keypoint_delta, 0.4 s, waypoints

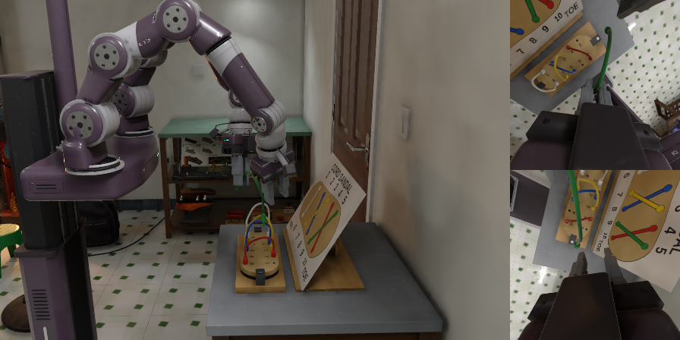R 49 372 1079, 10 93 36, 82 -28 51, 34. L -41 367 1180, 1 96 -28, -71 -19 -68, 12. Base. Camera 1433, 0 27 96, 100 1 0

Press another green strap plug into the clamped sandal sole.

R468509502497494519516508470 L500500500508502508491497492 B500500500
